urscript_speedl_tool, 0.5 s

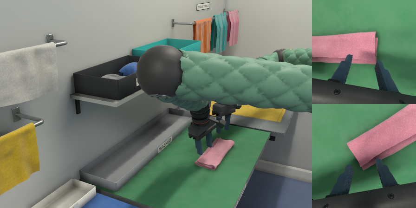R 293 606 1321, -1 100 -7, -75 -5 -66, 48. L 186 606 1142, 16 98 14, -73 21 -66, 48. Base. Camera 684, 0 34 94, 100 1 0

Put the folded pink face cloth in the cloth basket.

speedl(in_tool([0.020, -0.008, 0.011, -0.23, -0.01, -0.55]), a=5) # right
rq_move(143) # right
speedl(in_tool([0.020, -0.004, 0.013, -0.03, -0.12, -0.51]), a=5) # left
rq_move(143) # left
set_base([0.000, 0.000, 0.000])
